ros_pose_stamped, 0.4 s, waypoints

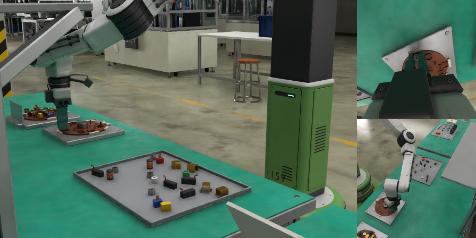R 697 -307 40, 0 0 -100, -26 -97 0, 13. Base. Camera 1264 1003 411, -60 -76 -25, -78 62 -1
pose: {position: {x: 0.6971, y: -0.3074, z: 0.0398}, orientation: {x: 0.991, y: -0.131, z: 0.002, w: 0.000}}
gripper: {position: 0.0133}
base: {forward: 0.0000, left: 0.0000, turn_left: 0.000}

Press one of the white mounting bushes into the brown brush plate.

pose: {position: {x: 0.6966, y: -0.3065, z: 0.0275}, orientation: {x: 0.991, y: -0.132, z: 0.002, w: 0.000}}
gripper: {position: 0.0000}
base: {forward: 0.0001, left: -0.0001, turn_left: 0.000}
